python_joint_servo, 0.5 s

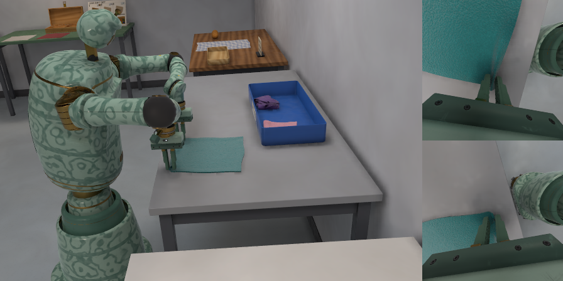R joints 113 33 -114 134 -126 92 -8, 363 -142 815, 2 -11 -99, -99 15 -4, 13. L joints 97 36 -97 128 106 -94 24, 391 93 815, 2 -11 -99, -99 13 -3, 12. Torso joints 209. Base. Camera 512 -1419 1510, 0 90 -43, 100 -3 -7
right.servo_j([1.980, 0.583, -1.994, 2.346, -2.192, 1.611, -0.143])
right.gripper.move(0.013)
left.servo_j([1.701, 0.634, -1.686, 2.239, 1.854, -1.649, 0.417])
left.gripper.move(0.012)
torso.move(0.209)
base.move(0.000, 0.000, 0.000)

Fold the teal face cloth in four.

right.servo_j([1.971, 0.579, -2.005, 2.329, -2.194, 1.605, -0.154])
right.gripper.move(0.006)
left.servo_j([1.696, 0.627, -1.690, 2.220, 1.857, -1.649, 0.405])
left.gripper.move(0.003)
torso.move(0.208)
